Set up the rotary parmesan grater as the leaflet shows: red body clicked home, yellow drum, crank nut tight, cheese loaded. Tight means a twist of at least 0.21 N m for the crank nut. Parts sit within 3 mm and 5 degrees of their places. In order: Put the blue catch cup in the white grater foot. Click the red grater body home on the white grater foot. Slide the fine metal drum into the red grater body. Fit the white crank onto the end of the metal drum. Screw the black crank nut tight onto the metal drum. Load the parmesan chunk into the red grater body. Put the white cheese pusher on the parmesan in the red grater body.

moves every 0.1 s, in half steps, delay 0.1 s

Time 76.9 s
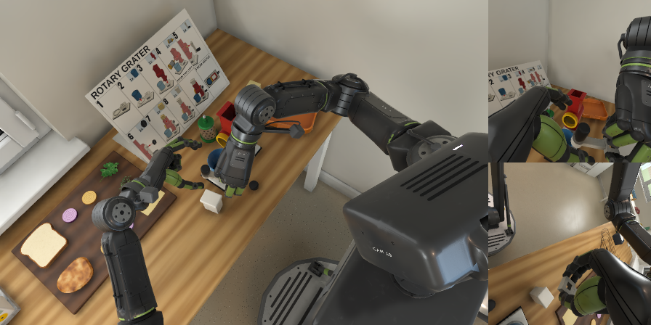C562 R479690341473594520481515403020t515532624i524568625m506567625r490542556l478542551e549676388 L459681345572563530516526405081t515501624i524405626m506406625r490460566l479461559e446686243

L503544507504460464500
L504548509503458466500
L505550513503458466500
L508554518504458464500
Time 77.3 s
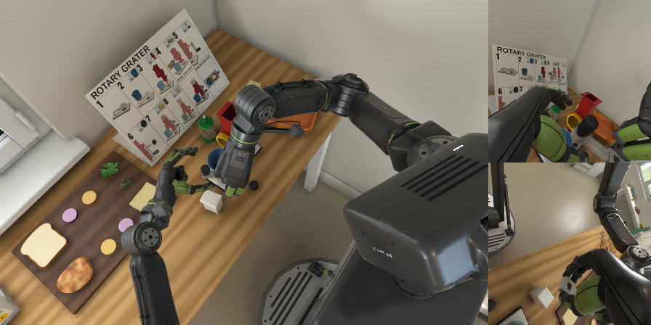C562 R479690341473594520481515403020t515532624i524568625m506567625r490542556l478542551e549676388 L459691348573542554551519416081t515501624i524405626m506406625r490460566l479461559e454698233

L510558528504460464500
L512562538503462466500
L513566557503470475500
L514566574502478484500
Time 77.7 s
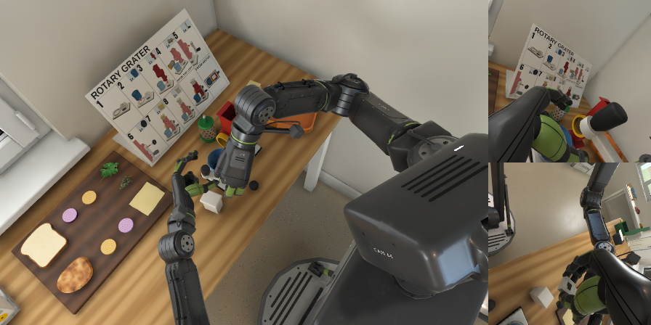C562 R479690341473594520481515403020t515532624i524568625m506567625r490542556l478542551e549676388 L460703356563522575576504435081t515501624i524405626m506406625r490460566l479461559e467710231

L512552575501490491500
R502496499 L509534563
R502484499497504499500 L504514535
R504470500492508497500
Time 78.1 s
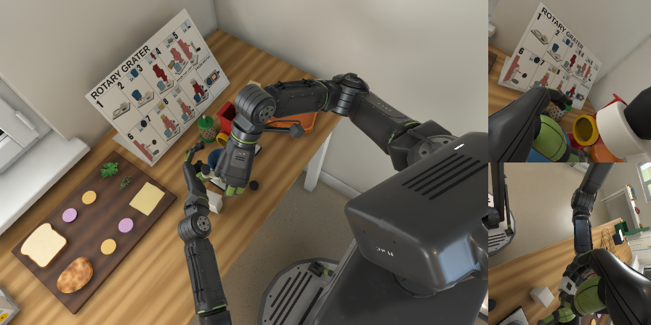C562 R479690341473594520481515403020t515532624i524568625m506567625r490542556l478542551e549676388 L463713371559518579580500440081t515501624i524405626m506406625r490460566l479461560e475713245

R509462507482516494500
R514462514475524493500
R519468520473530492500
R521476524468534492500
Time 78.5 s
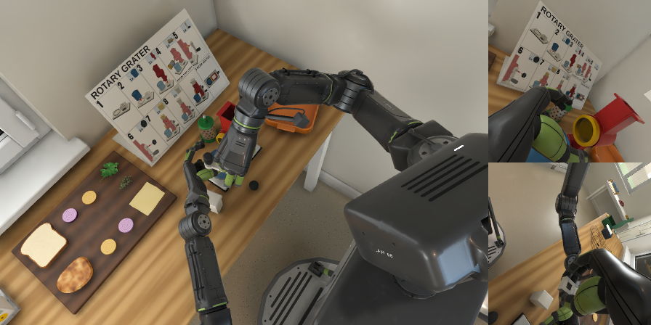C562 R481683343479597509467502406020t515532624i524568625m506567625r490542556l478542551e552674390 L463714371559518579580500440081t515501624i524405626m506406625r490460566l479461559e475713246

R524486527466534492500
R528492530466534492500
R530496531466534492500
R528500531465532493500
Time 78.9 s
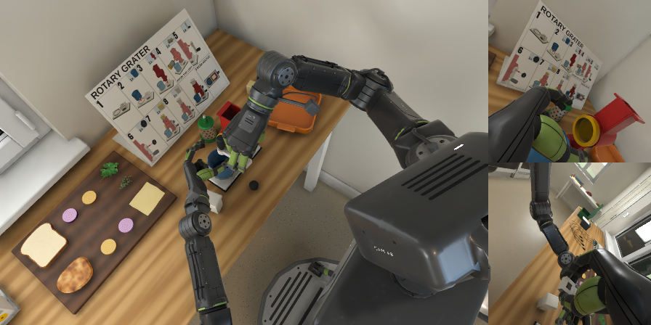C562 R487680349484598489444482419020t516532624i524568625m506567625r490542556l478542551e564677392 L463714372559519579580500440081t515501624i524405626m506406625r490460566l479461559e475713246

R530506535465532493500 L501498497500498500500
R531510537465532493500
R533512536465534493500
R533514536465532493500
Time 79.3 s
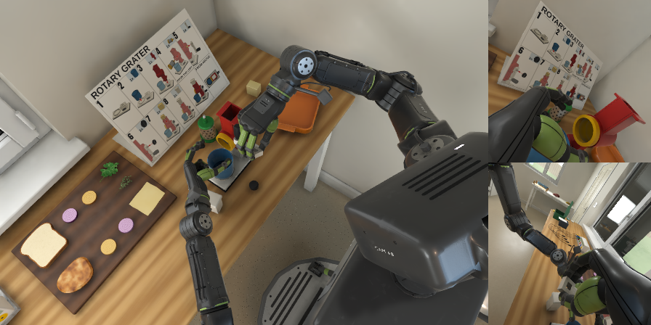C562 R494682357483593466425466443020t516532624i524568625m506567625r490542556l478542551e582680391 L463714372558519579581500441081t515501624i524405626m506406625r490460566l479461560e476713246

R531518539465532493500
R530522541463532494500
R532524541464530496500
R533526543464530496500
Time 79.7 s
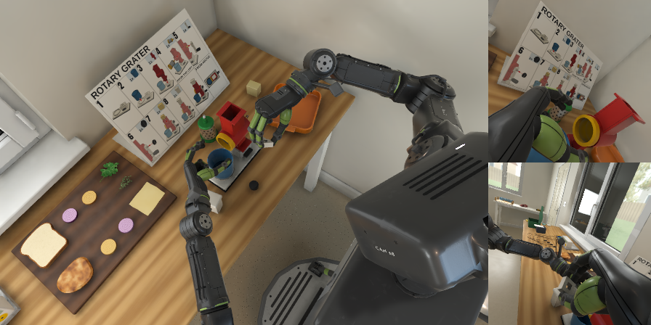C562 R501686365476581446413457474020t516532624i524568625m506567625r490542556l478542551e600680387 L463714372558519579581500441081t515501624i524405626m506406625r490460566l479461559e476713246

R532530545463530494500
R530532546461528495500
R526534547462528497500
R525538550461528495500
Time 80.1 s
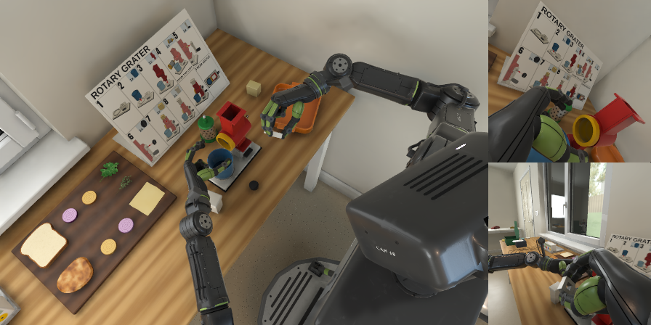C562 R507692375464563431410457507020t516532624i524568625m506567625r490542556l478542551e613681380 L463714372558519579581500441081t515501624i524405626m506406625r490460566l479461559e475713246

R524540551461524495500
R519540555461524495500
R511544558461524495500
R505546559460522493500e482522494
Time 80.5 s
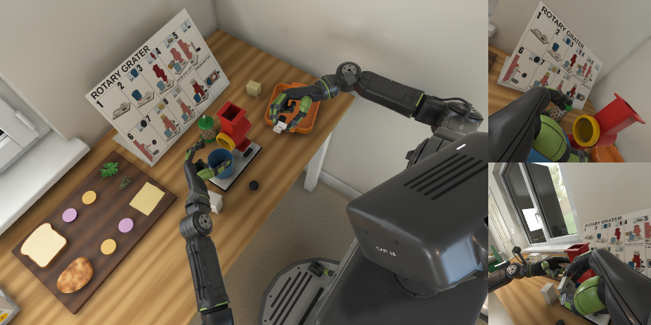C562 R511700387452543423413467536020t515532624i524568625m506567625r490542556l478542551e616687373 L463714372558519579581500441081t515501624i524405626m506406625r490460566l479461560e475713246

R491548562462518492500e467520505
R476548567465518493500
R451544568466516492500
R431538564471512493500
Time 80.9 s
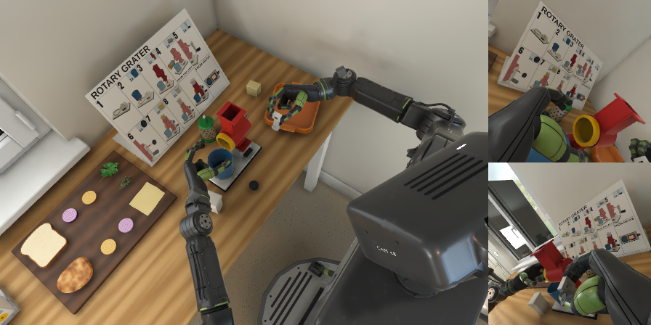C562 R508711402442522421418484556020t515532624i524568625m506567625r490542556l478542551e609693373 L463714372558519579581500441081t515501624i524405626m506406625r490460566l479461559e475713246

R427526548482506494500
R437514531494502496500
R464504513
R490498502
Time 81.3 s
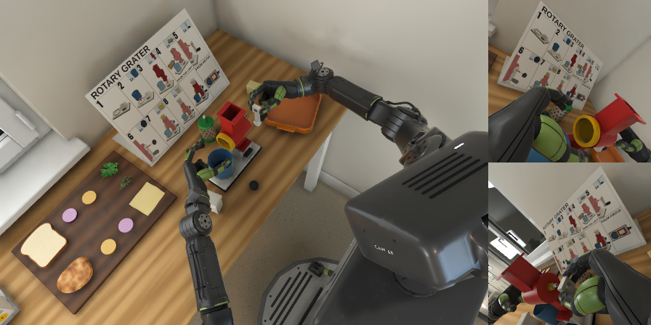C562 R493716412440514421420494560020t515532624i524568625m506567625r490542556l478542551e589697378 L463714372558519579581500441081t515501624i524405626m506406625r490460566l479461560e476713246

hold
hold
L511500515501500502500
L521502530
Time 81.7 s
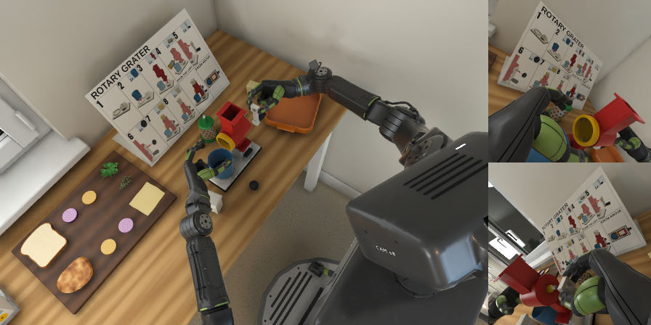C562 R493716412440515421420494560020t515532624i524568625m506567625r490542556l478542551e588697379 L463714372558519579581500441081t515501624i524405626m506406625r490460566l479461559e476713246

L525502533
L520504526
L514502518501500502500
Rt501526489i497487496m500486494r500501500 L511500511
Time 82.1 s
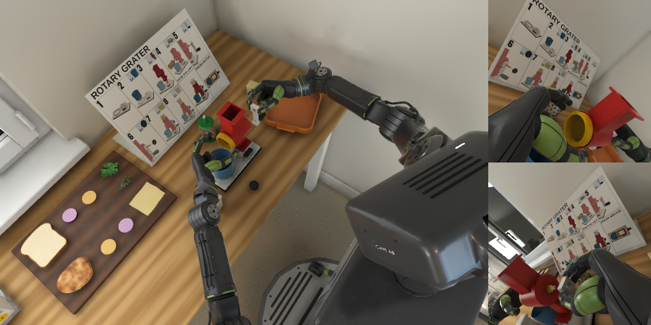C562 R493716412440515421420494560020t515532624i524568625m506567625r490542556l478542551e588697379 L468715379558519579580501441081t515501624i524405626m506406625r490460566l479461560e479713252

hold
L502500499
hold
hold
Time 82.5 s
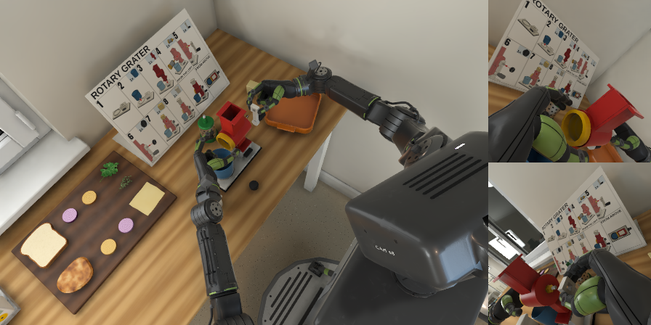C562 R493716412440515421420494560020t514532624i522568625m506567625r490543556l478542551e588697379 L469715380558519579581501441081t515501624i524405626m506406625r490460566l479461559e479713254

hold
hold
L500496496
hold
L501496497
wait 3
Lt500494500i500504500m500505500
hold
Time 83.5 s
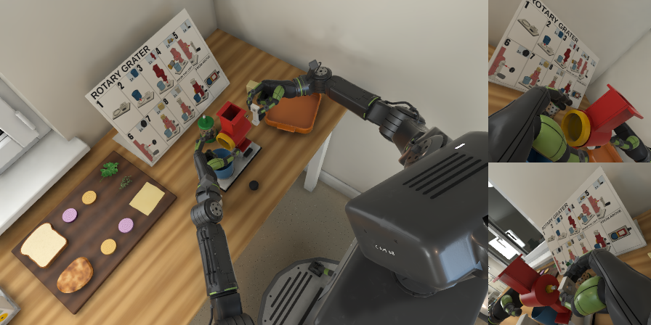C562 R493716412440515421420494560020t514532624i522568625m506567625r490543556l478542551e588697379 L469715380558519579581501441080t515501624i524406626m506406625r490460566l479461560e480713254

Lt500494500i500504500m500505500
Lt500495500i500504500m500505500
Lt500495500i500504500m500505500
Lt500495500i500504500m500505500
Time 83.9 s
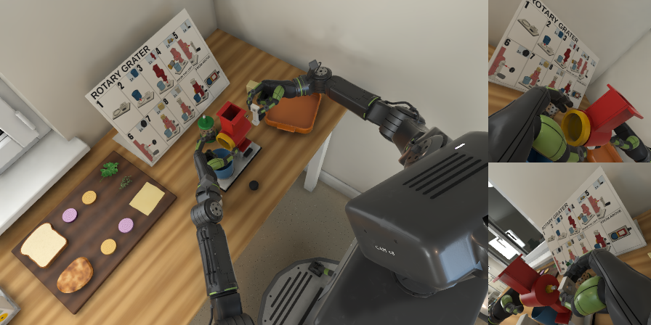C562 R493716412440515421420494560020t514532624i522568625m506567625r490543556l478542551e588697379 L469715380558519579581501441066t515493624i524411626m506413625r490460566l479461560e480713254

Lt500495500i500504500m500505500
Lt500495500i500504500m500505500
Lt499500500i500505500m500505500
Lt500501500i500505500m500505500
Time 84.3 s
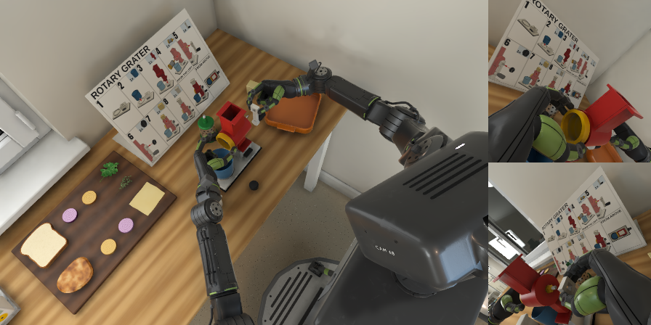C562 R493716412440515421420494560020t514532624i522568625m506567625r490543556l478542551e588697379 L469715380558519579581501441057t515489624i524416626m506419625r490460566l479461559e480713254

Li500505500m500499500
Rt503526490i500488497 Li500505500
Li500505500
Lt500491500m500505500
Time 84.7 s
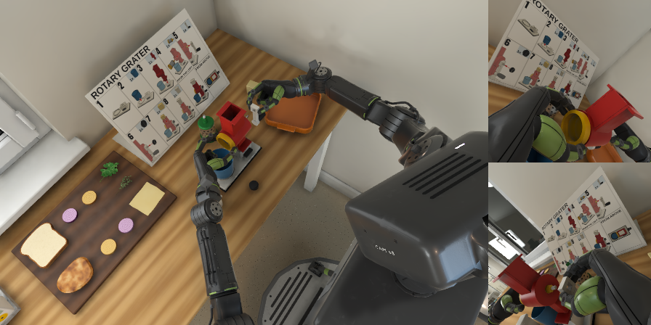C562 R493716412440515421420494560020t514532624i523568625m506567625r490543556l478542551e588697379 L469715380558519579581501441057t515491624i524421626m506418625r490460566l479461559e480713254

Lt501474496i499511498m500513497r500500497l500500498
Lt503459490i498518496m500519495
Lt503457488i497521495m500520494r500500497l501500497
Lt504456487i497524494m500522493r500500497
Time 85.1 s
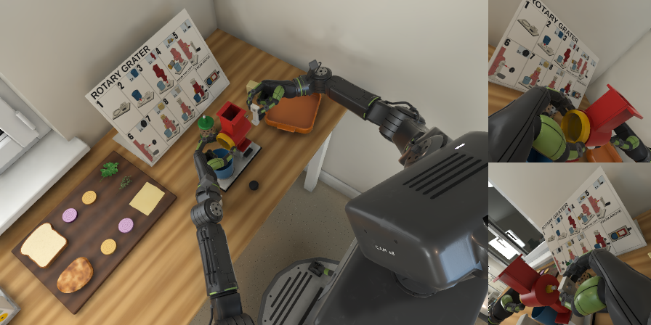C562 R493716412440515421420494560020t515532624i523568625m506567625r490543556l478542551e588697379 L469715380558519579581501441051t515488624i524422625m506421625r490460564l479461558e480713254

Lr500500497l501499498
Lr500500497l500500498
Lr500500497l500500498
R494496492502502504500
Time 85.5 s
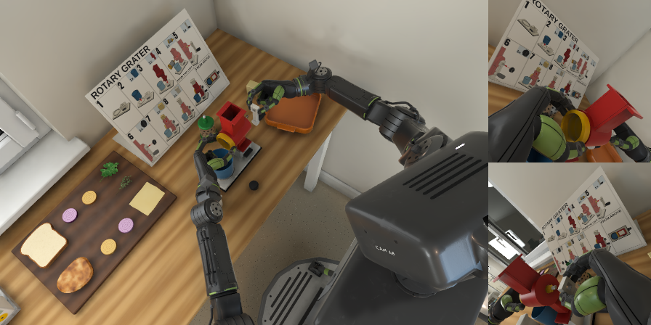C562 R493716412440515421420494560020t515532624i523568625m506567625r490543556l478542551e588697379 L469715380558519579581501441051t515488624i524423625m506421625r490460560l479460555e480713254

R485496480505502507500 Lr500499497l500499498
R479496472508500508500
R479494470507500506500e499508492
R479494470504500505500e501506493 Lr499499499l500499498
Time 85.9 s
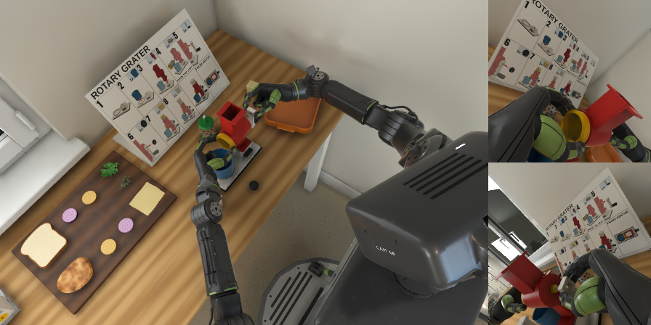C562 R489715408439515422421488560020t515532624i523568625m506567625r490543556l478542551e587699377 L469715380558519579580501441051t515488624i524423625m506421625r490459557l479459553e479713254

R480496467t504526490i498487497
R485498474
R493498488 Lr500499499
hold
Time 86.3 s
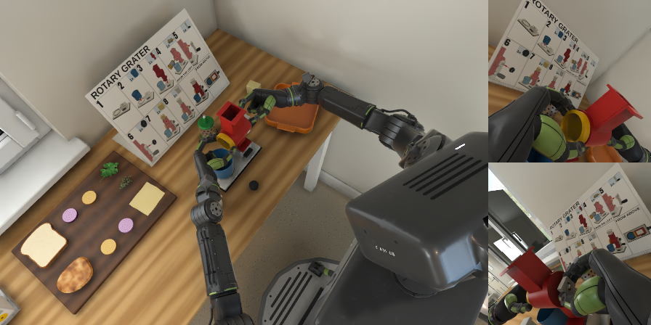C562 R486715403439515423421486560020t516532624i523568625m506567625r490543556l478542551e588701375 L469715380558519579581501441051t515488624i524423625m506422625r490459557l478458551e479713254

hold
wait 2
R496498491
R491496484
hold
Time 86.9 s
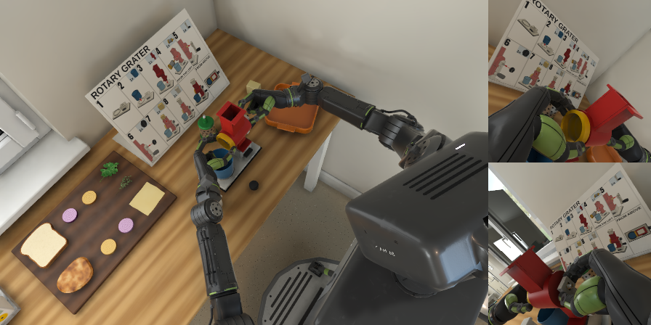C562 R485715403438515423421486560020t516532624i523568625m506566625r490543556l478542551e587701375 L469715380558519579581501441051t515488624i524423625m506422625r490458556l478458551e480713254

R495498487
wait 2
Rt501514496i500494499m500493498
Rt500499500i500499500m500499500
Rt500498500i500502500m500502500
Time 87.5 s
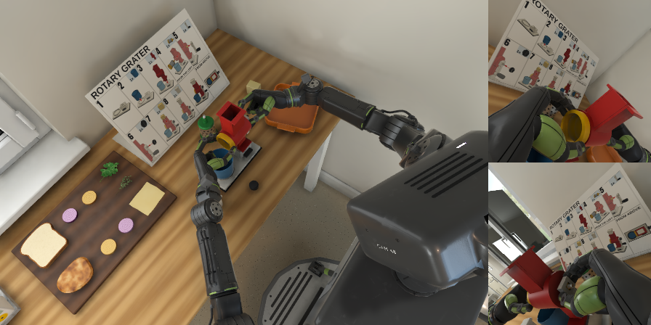C562 R485715403438515423421487560020t516532624i523568625m507567625r490543556l478542551e588701375 L469715380558519579581501441051t515488624i524423625m506422625r490458556l478458551e479713254

Rt500496500i500504500m500504500
R495498487t500487500i500511500m500510499r500499502l500499501
Rt500482500i500514500m500511500r500500504l501497503
Rt500481500i501515500m500506500r500498506l500499504
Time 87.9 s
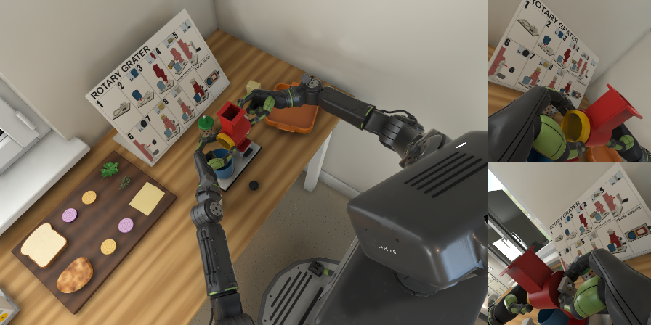C562 R485715403438515423421486560031t515527623i522572625m507574625r490542557l478541551e588701375 L469715380558519579581501441051t515488624i524423625m506422625r490458556l478458551e479713254

Rt500483501i501511500r500499503l500499503
Rt501484501i501498500m500499500r500497504l501499506
Rt501485501i500493500r500498503
Rt501493501r500499503
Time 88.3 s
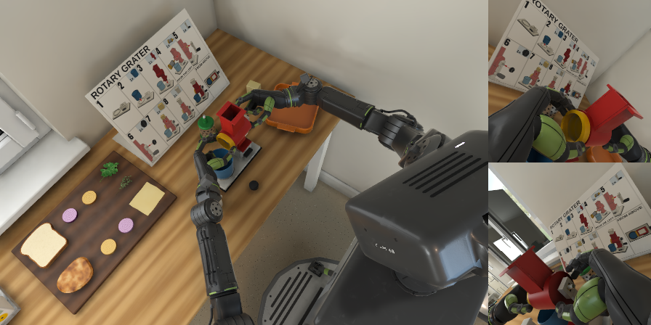C562 R484715402439515423421486560053t515511624i524582625m507578625r490540563l479539557e587701375 L469715380558519579580501441051t515488624i524423625m506422625r490458556l478458551e479713254

Rt500513500i500499500m500497500r500501502
Rt500516500r500501500l500501499 Lt505456486r500499500
Rt500514499i500499500m500496500r500501498l500500498
Rl500500498
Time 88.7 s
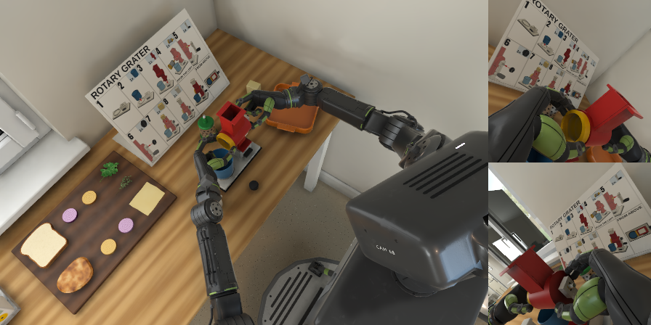C562 R485715402438515423421486560048t515516624i524580625m506577625r490540565l479539559e588701374 L469715380558519579581501441050t516488624i524423625m506422625r490457556l478458551e479713254

Rt501510499i500497500m500497500r500500498l500500498 Lt502477496i498512498m499511498
Rt501509499i500496500m500497500r500500498l500501498 Lt499500500i500501500m500501500r500501500
Rt501509499i500495500r500500497l500501498 Lt500502500i500498500m500498500
Rt501510498i500494499m500496499l501501498 Lt500504500i500496500m501496500
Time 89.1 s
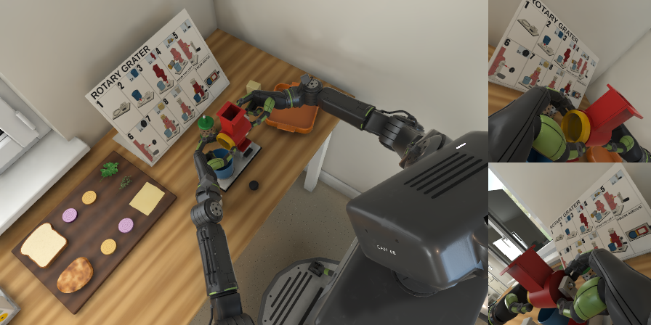C562 R485715402438515423421487560039t514521624i524579625m506573625r490541562l479540556e588701374 L469715380558519579581501441053t516490624i525422625m506421625r490458556l478458551e479713254

Rt501507499i500496500m500498500r500500497l501501498 Lt500509499i500490500m500490500r500501502l500501501
Rt501504500i500498500l500501498 Lt500515499i499483500m500482500r500503503l501503503
Rt501503500i500499500m500502501r500501498 Lt500510500i499488500m500489500r500501506l500502505
Rt501502500r500501500 Lt500503501
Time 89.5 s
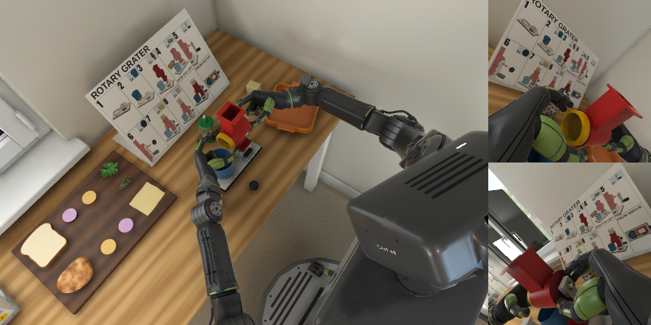C562 R485715402438515423421487560037t514521624i524578625m506571625r490541559l479541553e588701374 L469715380558519579581501441080t516501624i524408626m506406625r490460559l479461553e479713254

Rt501501500i499500500m500502500r500501502l500499501 Lr500500503l500500502
Rt501500500r500500503l501499502 Lr500500502l501500502
Ri500501500m500501500l501499502 Lr500500502
Rt501497500i501500500m500504500r500499502l500499502 Lr500500502
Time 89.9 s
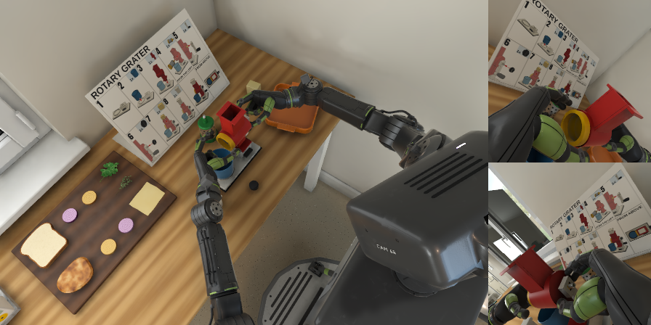C562 R485715402438515423421486560039t514521624i523577625m506573625r490541561l479540555e588701375 L469715380558519579581501441082t515502625i524405626m506405625r490460563l479461557e480713254

Rr500499502 Lr500500502l500500502
Rl500500502 Lr500500502
Ll500500502
R504496500r499500501 L490492482
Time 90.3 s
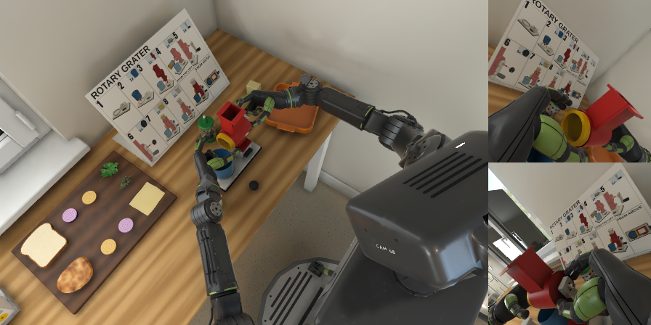C562 R485715402438515423421487560041t514520624i524577625m506576625r491540563l478540557e588701375 L469715380558519579581501441081t516502625i524405626m506405625r490460566l479461559e479713254

R516496517 L474480459
R536490539r500500501 L456472436
R557478558t500498500m500501500r500500502l500500502 L444466417
R566466544510496498500 L436460405
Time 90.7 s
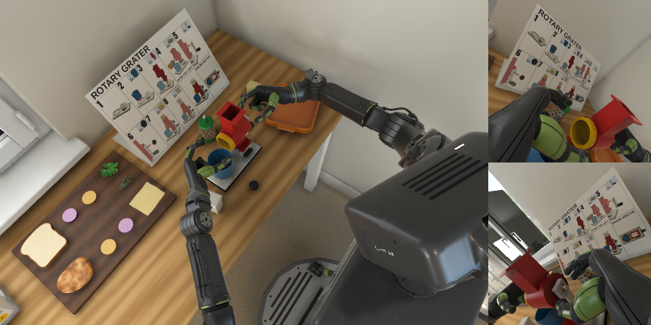C562 R490714408439515422421486560043t515518624i524577625m506577625r490540564l479540558e588700376 L461711370558519579581501441081t516502625i524405626m506405625r490460566l479461560e476713247

R565456499530486494500r500500502e557458522 L436456403
R552458454544478490500l501499501e570454516 L435450402498498501500
R534470427548474491500e565456510 L436442405494492502500
R520482413550472490500 L440436408488482503500
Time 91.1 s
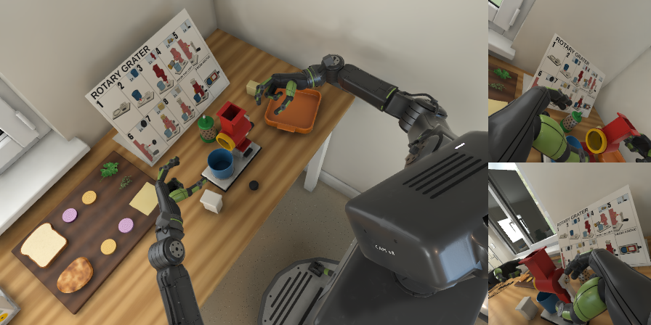C562 R503707406449537422414478546045t515517624i524577625m506577625r490540566l479539560e599691380 L447701350556521580582501442081t516502625i524405626m506405625r490460566l479461560e467709229

R510488409552472489500 L444430413484474504500
R504494407552474489500 L447424416481470506500
R500500407549474488500 L452418421477468507500
R495504406549474488500 L450410423475468508500
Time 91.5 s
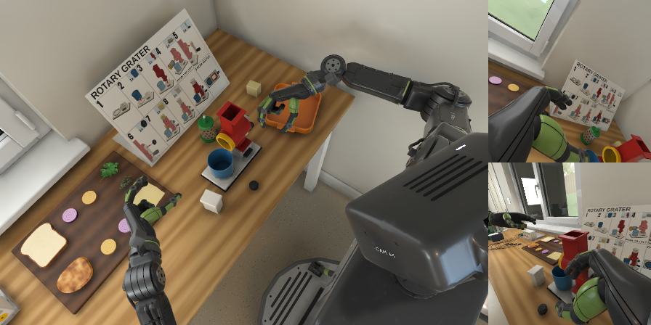C562 R505707387468569435405474518045t515517624i524577625m506577625r490540566l479539560e609682382 L434687331539534586591498459081t516502625i524405626m506405625r490460566l479461560e463705216

R490508409550472490500 L451404425475470508500
R483516412550472490500 L453404429475476508500
R477524414550472490500 L453404429477486507500
R468534424552474489500 L457416433483498507500
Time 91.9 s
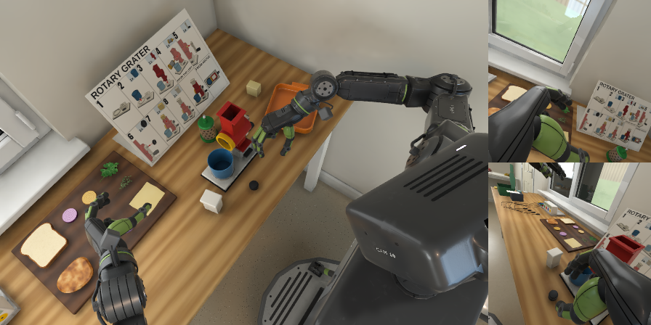C562 R503712369487591461402481489045t515517624i524577625m506577625r490540566l479539560e608676386 L422667316519551584598498479081t516502625i524405626m506405625r490460566l479461560e454694213

R458546442553474491500 L460438441489508505500
R450550464545478494500 L471462456494508502500
R448552489533484495500 L487482479
R463540505520490496500 L500496496501502502500
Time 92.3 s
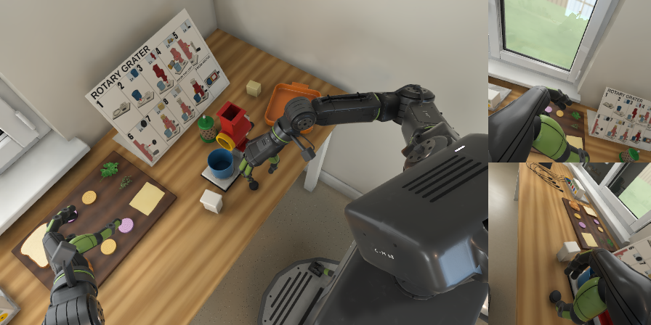C562 R493722359498600493405496468045t515517624i524577625m506577625r490540566l479539560e592686386 L414657304520558579597499476081t516502625i524405626m506405625r490460566l479461560e447682207

R485518506510496498500
hold
L504496500500500500500
hold
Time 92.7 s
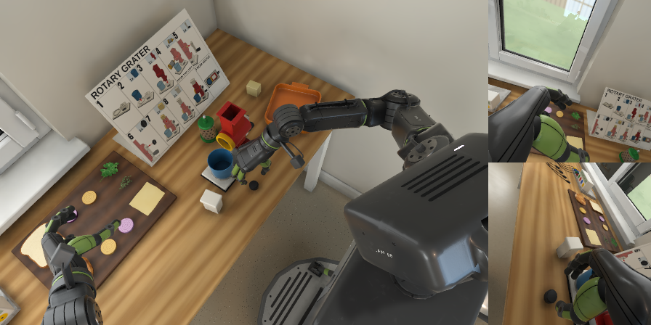C562 R490726361500600500406500465045t515517624i524577625m506577625r490540566l479539560e585689385 L415657305520558579597500475081t516502625i524405626m506405625r490460566l479461560e447682207

hold
hold
hold
R503498501 L503500501
hold
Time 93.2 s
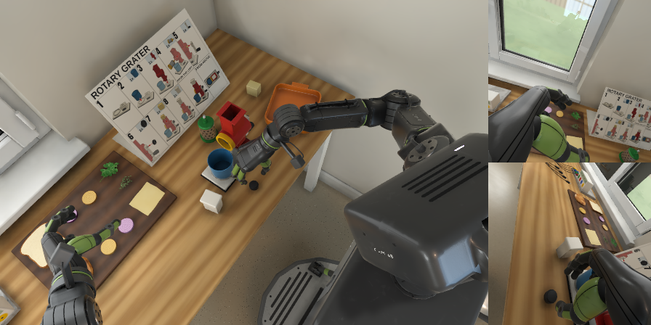C562 R490726361500600500406500465045t515517624i524577625m506577625r490540566l479539560e585689385 L414657305520558579597500475081t516502625i524405626m506405625r490460566l479461560e447682207

hold
hold
R499532503
R498564505
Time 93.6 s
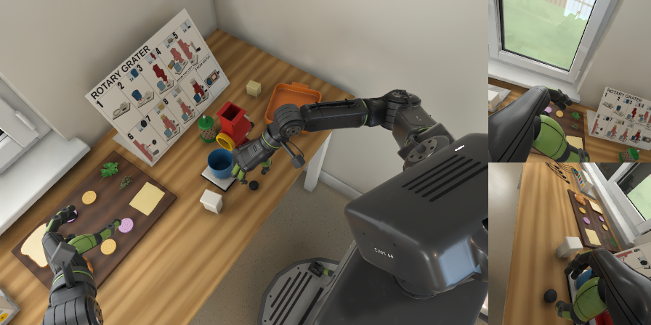C562 R489727361500600500406500465045t515517624i524577625m506577625r490540566l479539560e585689385 L415657305520558579597500475081t516502625i524405626m506405625r490460566l479461560e447682207

R500576504
R500572504
R500556504
R501536502
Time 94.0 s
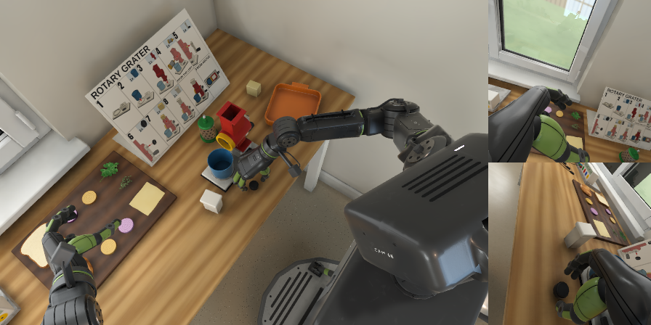C562 R489743362500600499406500465045t515517624i524577625m506577625r490540566l479539560e586694382 L415657305520558579597500475081t516502625i524405626m506405625r490460566l479461560e447682207

R501516502
R502504499
hold
hold
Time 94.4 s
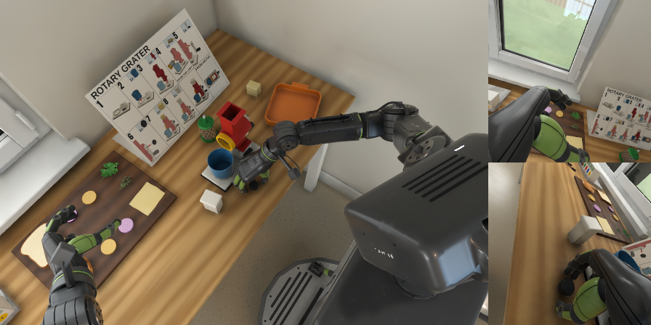C562 R489747363500600500406500465045t515517624i524577625m506577625r490540566l479539560e586695380 L415657305520558579597500475081t516502625i524405626m506405625r490460566l479461560e447682207

Rt500505500i500496500m500496500
hold
Ri500496500m500496500
Rt500503500i500496500m500496500
Rt500503500i500496500m500496500
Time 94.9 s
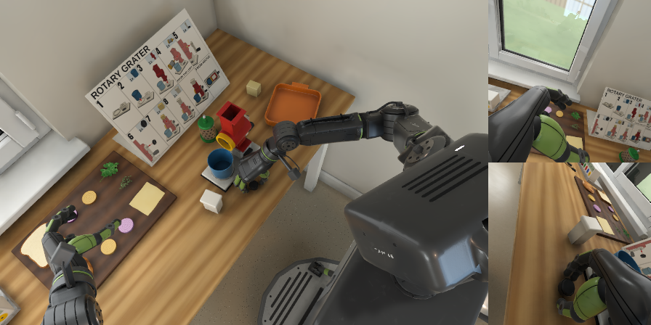C562 R489747363500600500406500465037t515521624i524573625m506574625r490540566l479539560e586695380 L415657305520558579597500475081t516502625i524405626m506405625r490460566l479461560e447682207

Ri500496500m500496500
Rt500503500i500496500m500496500
Rt500503500i500496500m500496500
Rt500503500i500496500m500496500
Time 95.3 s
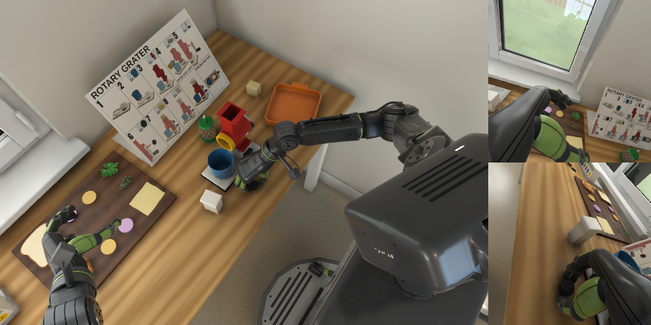C562 R489747363500600500406500465029t515524624i524569625m506569625r490540566l479539560e586695380 L415657305520558579597500475081t516502625i524405626m506405625r490460566l479461560e447682207

Rt500503500i500496500m500496500
Rt500501500i500498500m500496500
Rt500499500i499501500m500496500
Rt500506499i499498499m500499499
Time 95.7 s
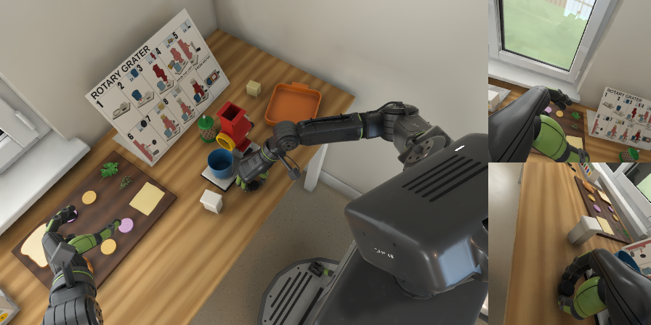C562 R489747363500600500406500465024t515526624i524565625m506564625r490540566l479539560e586695380 L415657305520558579597500475081t516502625i524405626m506405625r490460566l479461560e447682207

Rt501518496i499492498m500495498r500500497l500500498
Rt502522494i499490498m499493497
Rt502519494i499490497r500500497l501500497
Rt502519494i498488497m499490496r500500497l501501497
